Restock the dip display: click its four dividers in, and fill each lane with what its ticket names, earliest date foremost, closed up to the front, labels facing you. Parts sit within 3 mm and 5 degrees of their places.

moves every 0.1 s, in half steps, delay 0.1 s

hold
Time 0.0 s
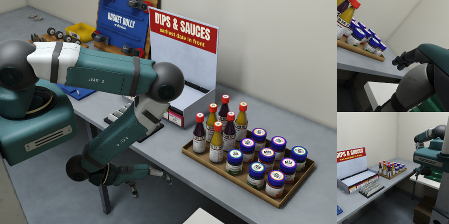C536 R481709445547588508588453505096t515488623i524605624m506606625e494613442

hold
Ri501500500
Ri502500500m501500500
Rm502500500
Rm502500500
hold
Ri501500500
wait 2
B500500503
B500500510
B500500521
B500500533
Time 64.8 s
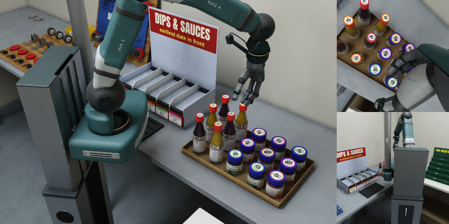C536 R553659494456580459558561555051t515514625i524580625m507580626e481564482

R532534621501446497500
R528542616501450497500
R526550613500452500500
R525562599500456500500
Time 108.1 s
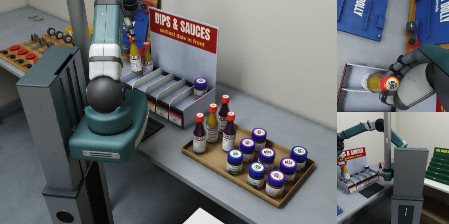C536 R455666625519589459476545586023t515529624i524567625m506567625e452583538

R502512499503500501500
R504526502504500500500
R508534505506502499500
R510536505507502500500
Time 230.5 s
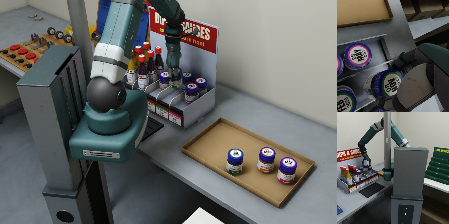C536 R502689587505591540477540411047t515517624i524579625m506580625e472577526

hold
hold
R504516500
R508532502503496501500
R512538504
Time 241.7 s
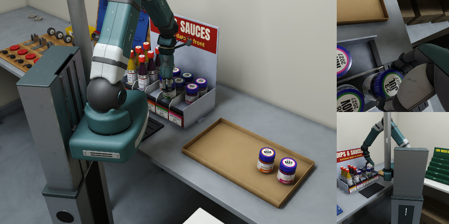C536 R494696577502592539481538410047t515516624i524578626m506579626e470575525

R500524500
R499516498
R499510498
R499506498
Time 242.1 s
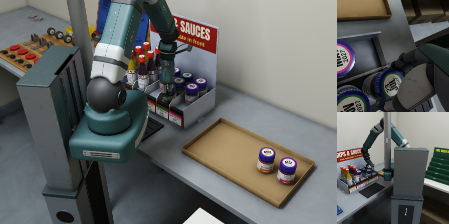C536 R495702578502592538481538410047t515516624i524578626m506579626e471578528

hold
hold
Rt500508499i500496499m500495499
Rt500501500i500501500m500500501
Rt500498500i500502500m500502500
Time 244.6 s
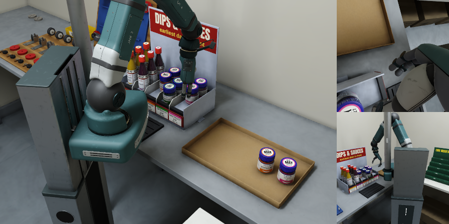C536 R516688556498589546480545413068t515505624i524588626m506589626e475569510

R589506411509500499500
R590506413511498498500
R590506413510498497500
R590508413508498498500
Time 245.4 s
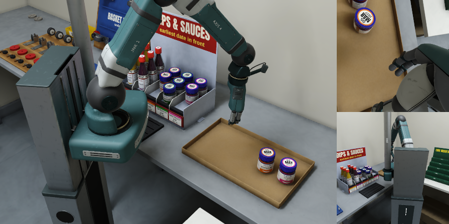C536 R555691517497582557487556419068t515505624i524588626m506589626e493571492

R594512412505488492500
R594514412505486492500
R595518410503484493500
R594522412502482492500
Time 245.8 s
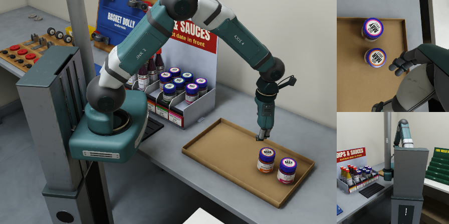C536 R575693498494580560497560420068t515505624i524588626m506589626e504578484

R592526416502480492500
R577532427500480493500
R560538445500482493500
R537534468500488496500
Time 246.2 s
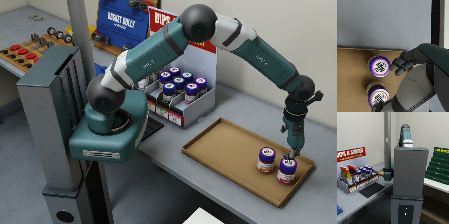C536 R593699481489580560511561421068t515505624i524588626m506589626e516590475

R516518488
R503504498
R500500500501500497500
hold
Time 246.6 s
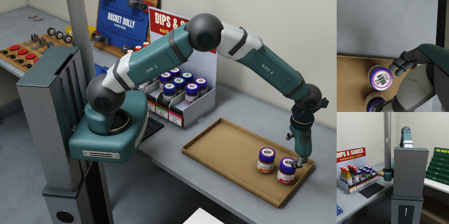C536 R596702478488580559515560422068t515505624i524588626m506589626e520595473

hold
R500534500500500500500t500495500i500505500m501505500
R500566500
R502580499
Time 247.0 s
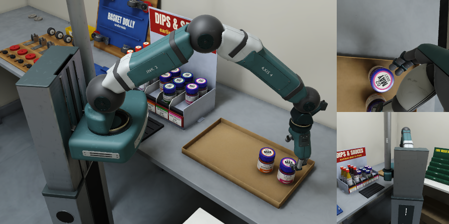C536 R596707478488580559515560422073t515503624i524591626m506591626e521596473

R502574499
R500560500
R500542500
R498522501
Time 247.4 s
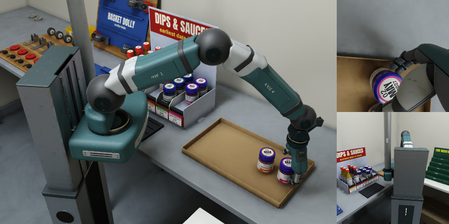C536 R596721478488580559515560422078t515501624i524593626m507594626e526605473

hold
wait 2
Rt500505500i500496500m500496500
hold
R500500500t500505500i500496500m500496500
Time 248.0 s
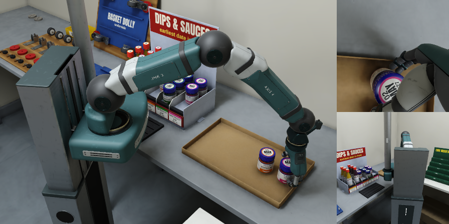C536 R596723478488580559515560422076t515502624i524592626m507593626e526607473

Rt499500500i500496500m500495500
Rt500501500i500501500m500500499
Rt500508500i500498500m500498499
Rt501517500i499494500m500495499
Rt501520499i499491500m500492499
Ri499491500m500491499
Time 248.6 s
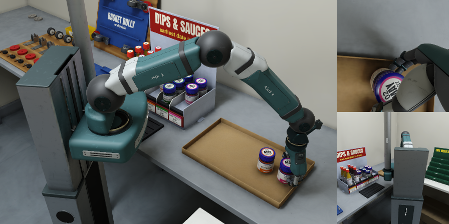C536 R596723478488580559515560422068t515506624i524589625m507589625e526607473

R501500497t501519499i499489500m499489499
R501498497
R500492496500502500500
R500486493
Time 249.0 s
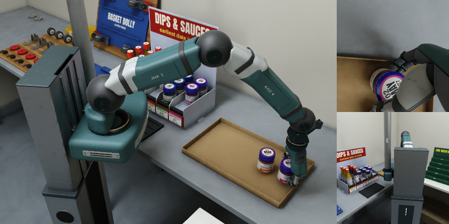C536 R596722477488580559516560422064t516509624i524587626m506588625e526606473

R501476490500502500500t500518498i499489500m501489499
R503466489i499488499m501489499
R501444495t500515498i499488499m501488499
R500422500500502500500t500514497i499488498m500488498
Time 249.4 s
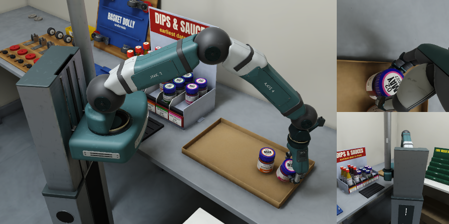C536 R597718476489580559514560421048t516519624i523581626m506582625e525603472

R489404509501506502500m500488498
R474402523499510503500t501515497
R447426548500518504500t501516497i500491499
R423456573499524505500
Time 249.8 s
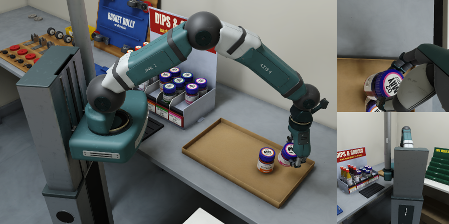C536 R594699478492580560511560421047t515517624i523579625m506580625e517592473

R411476585499526505500
R409482586498524508500
R408486584498522508500
R408490584497520507500
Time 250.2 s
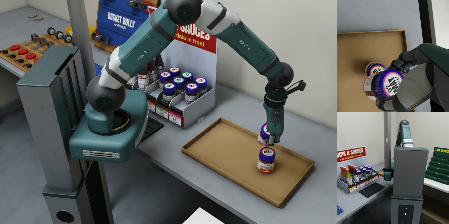C536 R577692495500580560494560420047t515517624i524579625m507580625e505579481

R409492586497518507500
R409492586494516506500
R409492586494514506500
R409492586494512506500
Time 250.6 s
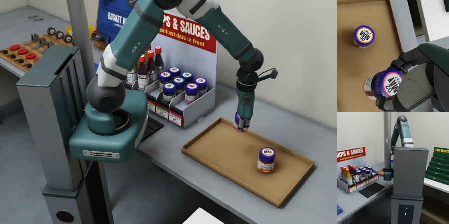C536 R558690513505582557480557420047t515517624i524579625m507580625e494571489

R411494585493510504500
R411496585493510504500
R411496585492508502500
R411496585492506502500
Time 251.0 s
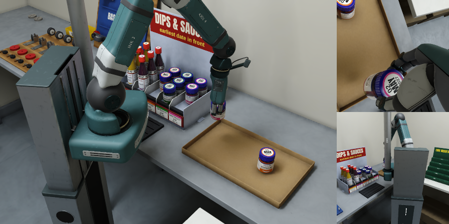C536 R538689532507585553472552420047t515517624i524579625m507580625e484567497

R413496583491504501500
R414496582491504501500
R422498576490504499500
R430498566492504498500
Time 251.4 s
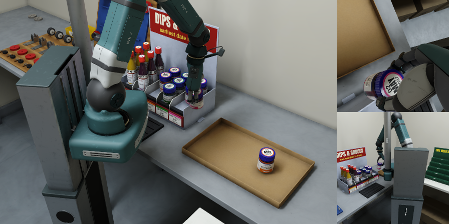C536 R519689550509588546468547418047t515517624i524579625m507580625e476567505

R447498551495502499500
R463500539496500498500
R482500520497500499500
hold
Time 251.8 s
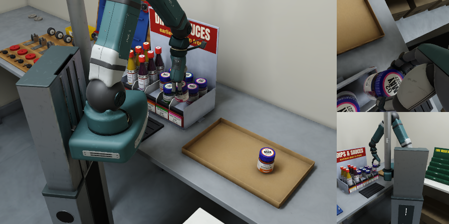C536 R506689562512590542466543416047t515517624i524579625m507580625e471568511

hold
Rt502516497i498491499
hold
hold
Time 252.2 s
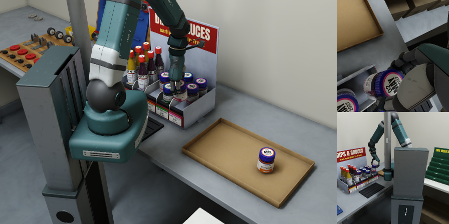C536 R505689562511590541466542416047t515517624i524579625m507580625e471568512

R507516503501498502500
R511532507501494502500
R514538508501494502500
R511534507501494502500
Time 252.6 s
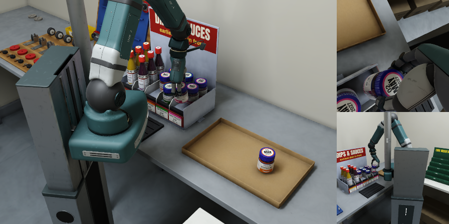C536 R506692563510590541468542415047t516517624i524579625m506580625e473570514

R507530503
R503528501
R500524500
R499516498
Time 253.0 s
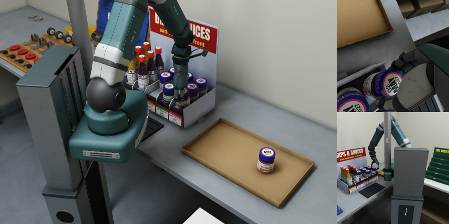C536 R508699564508590542470542415047t516517624i524579625m506580625e477574519

R499510498
R499506498
hold
hold
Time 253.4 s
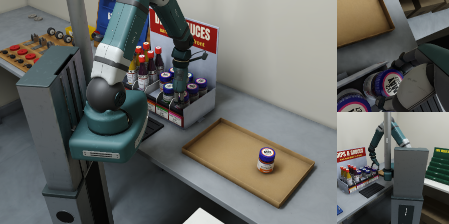C536 R508702564508590542470542415047t516517624i524579625m506580625e478575520

R500502500t500513498i499494499m500493498
Rt500504500i500498500m500498500
Rt500499500i500501500m500501500
Rt500497500i500504500m500504500
Rt500496500i500506500m500506500
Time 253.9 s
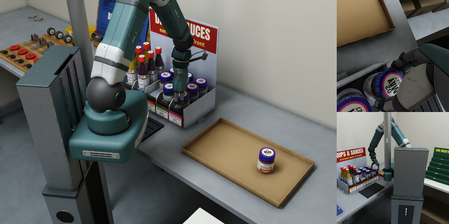C536 R508703564508590542470542415050t516515624i524579625m506580625e478575520

Rt500488500i500511500m500510500
Rt500487500i500508500m500507500
hold
Rt500496500
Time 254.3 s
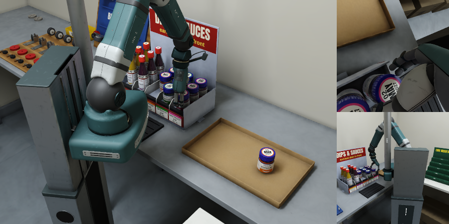C536 R508703564508590542470542415072t515503624i524590625m506590625e478575520

Rt499500500
R500498500t500502500
R500496500
R500494500t500502500
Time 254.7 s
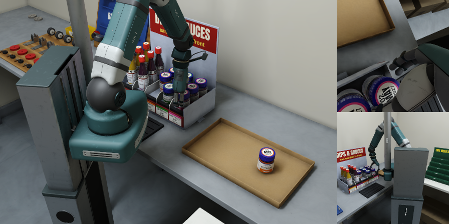C536 R508702564508590542470542415073t515502624i524590625m506590625e478575520

R500488500
R500484500
R500476500
R499466498
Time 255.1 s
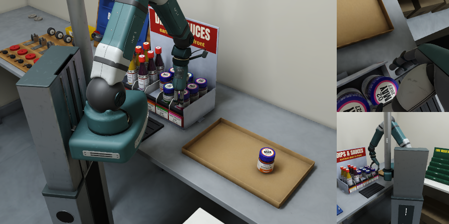C536 R508700564508590542470542415072t515503624i524590625m506590625e477574519

R498452497
R503446489
R525458468504494502500
R554478446507488503500
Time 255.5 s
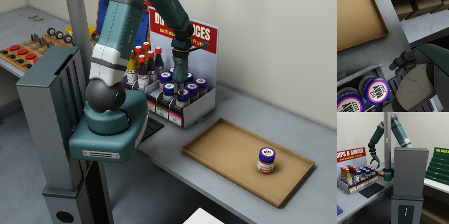C536 R509690563508590543470543415072t515503624i524590625m506590625e474570514

R576494428511484503500
R582502420511480503500
R585504416513478502500
R585506416512478500500
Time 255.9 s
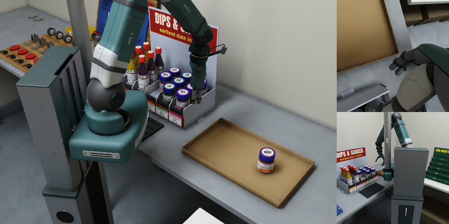C536 R525688547499587550480549415072t515503624i524590625m506590625e478567505

R586508418511478498500
R586508418511478498500
R587510419510476497500
R587512419509474495500
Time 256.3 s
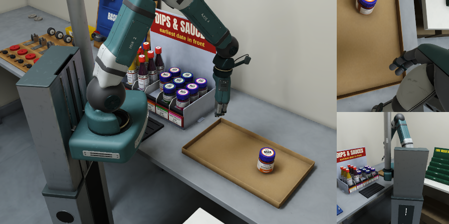C536 R543690529490582556495556417072t515503624i524590625m506590625e487569496

R587514419509470495500
R587514419508468493500
R587518419506466494500
R587522419505466492500
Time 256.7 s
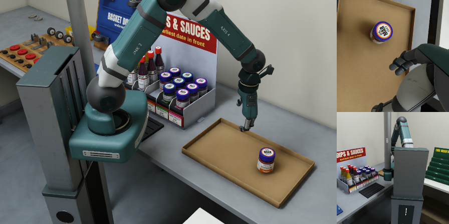C536 R561692511480580557515560422072t515503624i524590625m506590625e497573489

R584528423505464492500
R577534430502464492500
R559542448501468495500
R540544466501474495500
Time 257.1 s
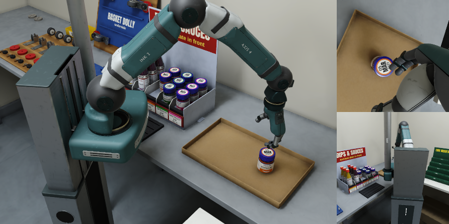C536 R578698495469579553537561430072t515503624i524590625m506590625e509582482

R521530485500484496500
hold
hold
hold
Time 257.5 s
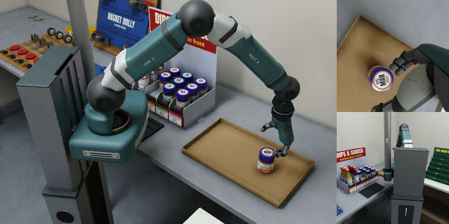C536 R581703492466580550545560434072t515503624i524590625m506590625e515588480

R500532500t500497500i500503500m500503500
R500564500
R500576500
R500570500
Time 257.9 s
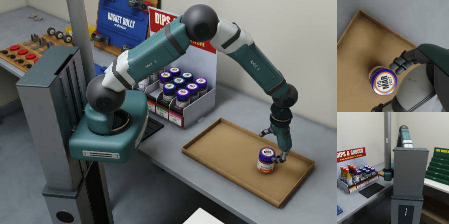C536 R581712492466580550545560434077t515501624i524593625m506593625e517591480

R497556499
R497540499
R500520500
hold
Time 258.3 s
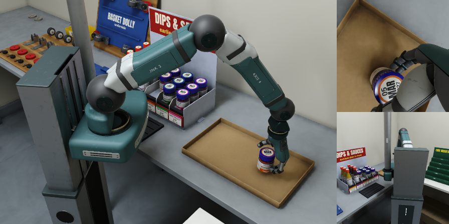C536 R581723492466580550545560434077t515500624i524593625m506593625e522599480

R500500500
hold
Rt500506500i500494500m500495500
hold
Rt500506500i500494500m500495500
Rt500500501i500501500m500495500
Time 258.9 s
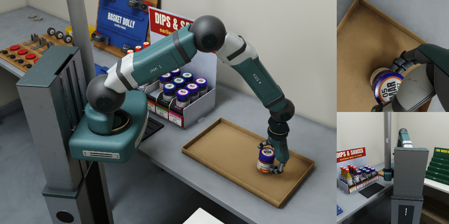C536 R581723492466580550545560434070t515504624i524589625m506590625e522599480

Rt500507500i500496500m500497499
Rt501515500i499492501m500495500
Rt501522499i499490500m500492499
R500498500500500500500t501519499i499490500
R501496497t501519499i499489500m500490499
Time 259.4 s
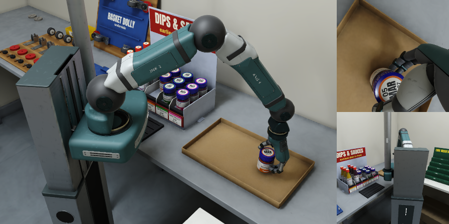C536 R581723492466580550545560434066t515507625i524588626m506588625e522599480

R502492496
R503484493500502500500t501517499
R505476492t501517498i499488499m500490498
R505466492500504500500t500516498i499487499m500490498
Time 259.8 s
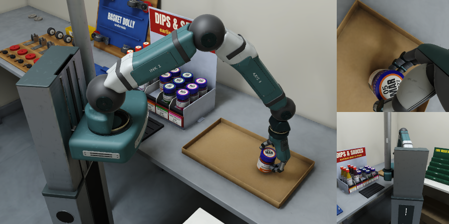C536 R582721491466580550545560434059t516512625i524586626m506585625e522598480

R501448497499510503500t500515498i500487499m500489499
R491426505499516503500t500514498i500487499m500489499
R471410525500524504500t501515498
R450406545499528505500t501516497
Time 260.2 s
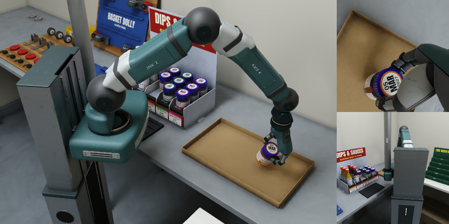C536 R582710490469580552539560431048t515517624i524579626m506580625e517591479

R436416560498526508500
R425430569498524508500
R419444575497522507500
R417454579495518508500
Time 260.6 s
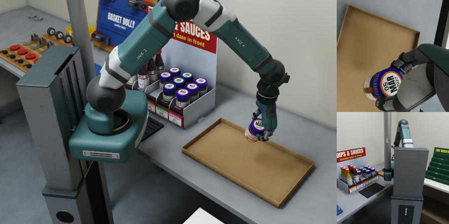C536 R569692502477579556523561424047t515517624i524579626m506579625e503577485

R413460581495516508500
R414466582494514506500
R413470583494512506500
R412474582492510507500
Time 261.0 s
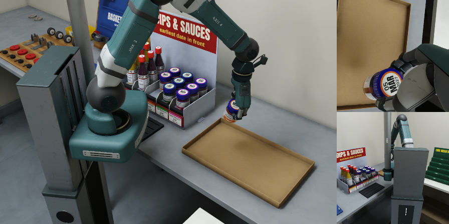C536 R551684520481580557510559420047t515517624i524579626m506579625e489569491

R412478582491508505500
R413480583490508503500
R413482583490506503500
R414486582489504502500
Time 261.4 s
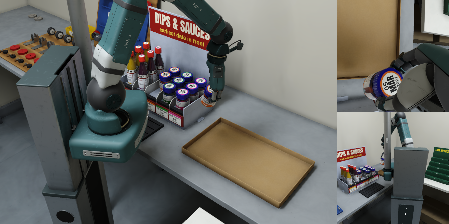C536 R532679538483583553502554416047t515517624i524579626m506579625e478565496

R414488582491502501500
R414490582490502499500
R414492582489504497500
R415494584489504497500
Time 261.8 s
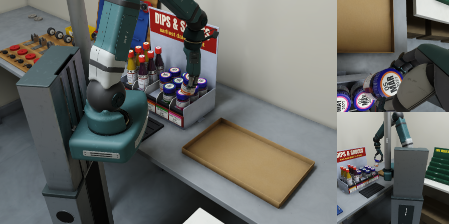C536 R513677557484587547499548412047t515517624i524579626m506579625e471564503

R415496584491504496500
R415500584490504495500
R415504584491506494500
R419510582491506494500
